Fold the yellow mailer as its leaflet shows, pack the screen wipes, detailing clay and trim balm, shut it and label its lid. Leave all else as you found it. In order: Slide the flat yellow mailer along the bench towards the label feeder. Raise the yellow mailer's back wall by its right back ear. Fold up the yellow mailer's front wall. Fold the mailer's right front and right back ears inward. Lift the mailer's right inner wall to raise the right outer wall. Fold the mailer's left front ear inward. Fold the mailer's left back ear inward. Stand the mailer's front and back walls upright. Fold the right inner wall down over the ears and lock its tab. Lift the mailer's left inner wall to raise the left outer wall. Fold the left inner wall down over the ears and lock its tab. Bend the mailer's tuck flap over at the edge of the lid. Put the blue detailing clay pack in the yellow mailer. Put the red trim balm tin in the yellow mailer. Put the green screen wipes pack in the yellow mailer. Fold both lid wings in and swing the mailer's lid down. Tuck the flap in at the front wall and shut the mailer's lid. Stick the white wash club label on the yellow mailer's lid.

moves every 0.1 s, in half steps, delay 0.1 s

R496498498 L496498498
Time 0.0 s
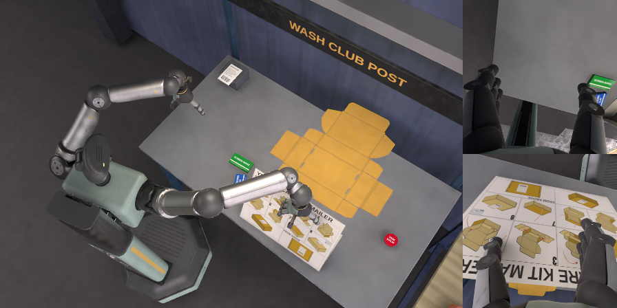C563 R522906377501600500408501540126t500425645i523574647m500574647r477574647e443827365 L403911514499600501592501460126t500576645i523426647m500426647r477426647e330834482

R489502481
R479508454 L497498499
R471520425506506501500
R467534404512514504500
R467550397516518506500
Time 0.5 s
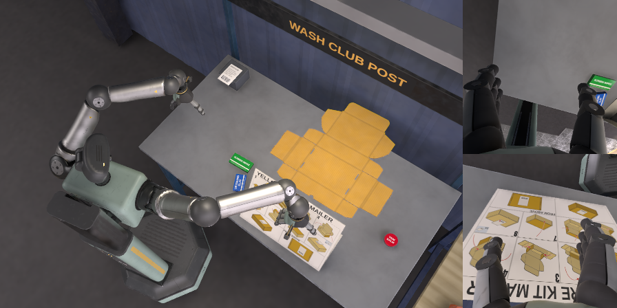C563 R516911362499600504410497544126t500425645i523574647m500574647r477574647e439829353 L403911514499600500592501460126t500576645i523426647m500426647r477426647e330834482

R471558396519520507500
R473562400517522508500
R475560406514520507500
R478552418513518508500
R482542435511514505500
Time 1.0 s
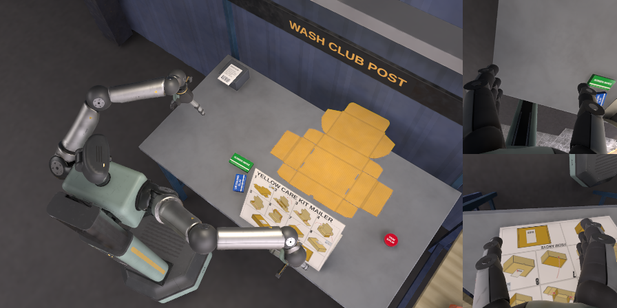C563 R510928337494598521421483559126t500425645i523574647m500574647r477574647e438841337 L403911514499600501592501460126t500576645i523426647m500426647r477426647e330834482

R488526457507508503500
R493508483
hold
hold
R497498499
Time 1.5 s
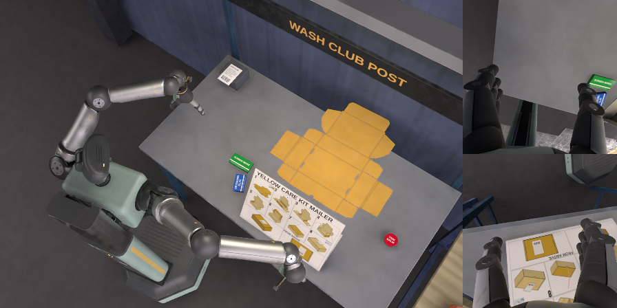C563 R509931331494597524423480561126t500425645i523574647m500574647r477574647e438844335 L403911514499600500592501460126t500576645i523426647m500426647r477426647e330834482

hold
R496498498
R496496498
R496496498
hold
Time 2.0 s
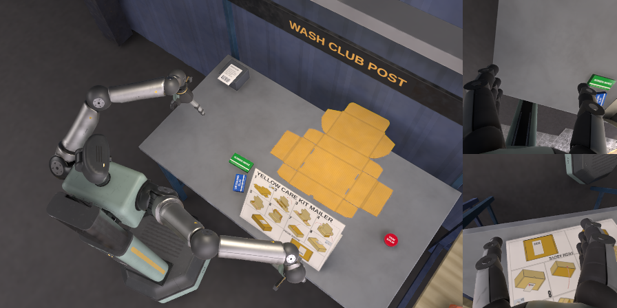C563 R509931331494597524423480561126t500425645i523574647m500574647r477574647e438843335 L403911514499600501592501460126t500576645i523426647m500426647r477426647e330834482

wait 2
R497492499 L496492498
R497482499e506488501 L496484498e503486498
R497472499e506476501 L497472499e504474499
R496464498e506466501 L497464499e504466499
R496456498e505462504 L497456499e505462497
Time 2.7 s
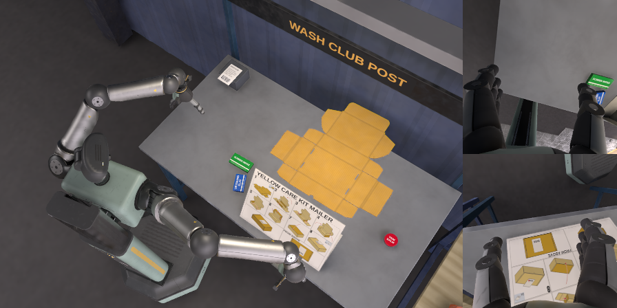C563 R509927331494597524423480561126t500425645i523574647m500574647r477574647e438838335 L403906514499600501592501460126t500576645i523426647m500426647r477426647e330828482

R497446499e504456507 L496448498e506458494
R497448499e504458507 L496448498e507460493
R497454499e505460504 L497454499e506462494
R497458499e507462503 L497458499e505462497
R496458501e506462501 L496458498e506462498
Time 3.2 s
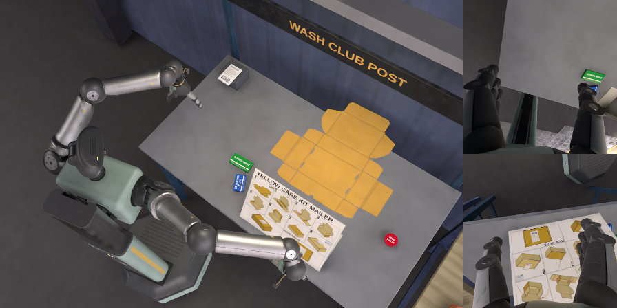C563 R509914331494597524423480561126t500425645i523574647m500574647r477574647e438826336 L403893514499600501592501460126t500576645i523426647m500426647r477426647e330816481

R497456499e506462501 L496458498e505462497
R497456499e505462504 L496458498e505462497
R497458499e507462503 L497458499e505462497
R497458499e507462503 L497456499e505460497
R497456499e507460503 L496456498e505460497
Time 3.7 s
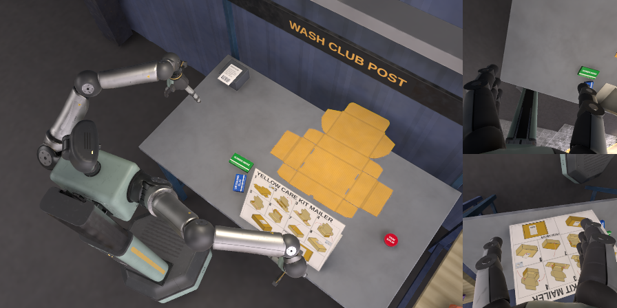C563 R509902331494597524423480561126t500425645i523574647m500574647r477574647e438814336 L403882514499600501592501460126t500576645i523426647m500426647r477426647e330805481

R496456498e505460504 L496456498e505462497
R494458499e506464501 L496460498e506464498
R496458501e506464501 L497460499e506464498
R497456499e507460503 L497456499e505460497
R497454499e506460506 L496456498e505460497
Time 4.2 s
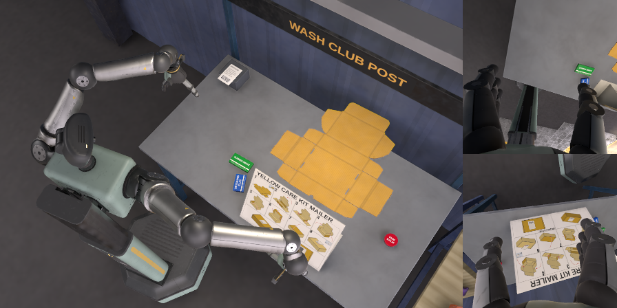C563 R509891331494597524423480561126t500425645i523574647m500574647r477574647e438803336 L403870514499600501592501460126t500576645i523426647m500426647r477426647e330793481

R497458499e507464503 L496460498e506464498
R496458498e507464503 L496460498e506462498
R496458498e507462503 L496458498e505462497
R497458499e507462503 L496456498e505462497
R496464501e506466501 L497462499e504464499
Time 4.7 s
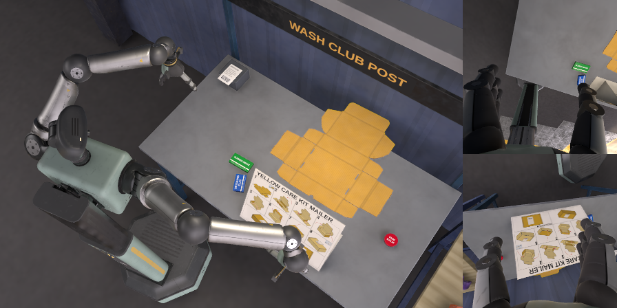C563 R509879331494597524423480561126t500425645i523574647m500574647r477574647e438791336 L403859514499600501592501460126t500576645i523426647m500426647r477426647e330782482

R496472501e506472498 L496472501e505468504
R497482499e507482500 L494484499e504482502
hold
hold
L497496499
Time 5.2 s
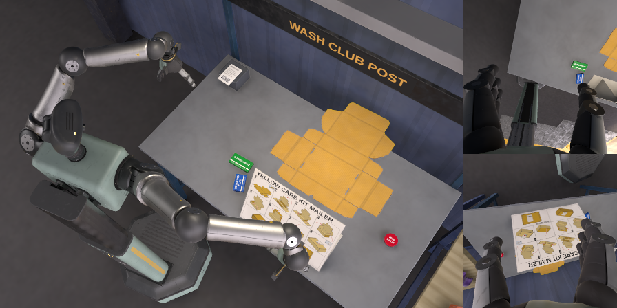C563 R509875331494597524423480561126t500425645i523574647m500574647r477574647e438787335 L403854514499600500592501460126t500576645i523426647m500426647r477426647e330777483

hold
hold
hold
B502496499
B506489498
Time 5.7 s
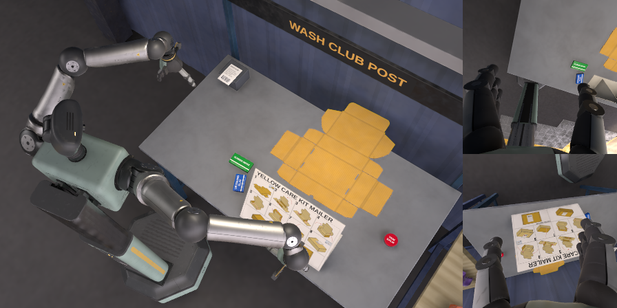C563 R509874331494597524423480561126t500425645i523574647m500574647r477574647e439787335 L403854514499600501592501460126t500576645i523426647m500426647r477426647e331777482

B510481498
B514474497
B517468496
B520462495
R494496499 B523457494
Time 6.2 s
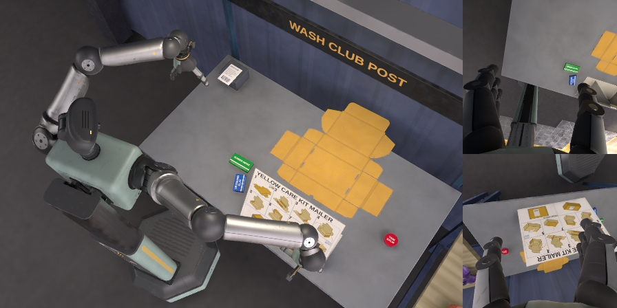C563 R526875330494597524424480562126t500425645i523574647m500574647r477574647e455787335 L422854514499600501591501458126t500576645i523426647m500426647r477426647e350777483

B525453493
B526450493
B527448493
B529444492
R499498498 B529445492
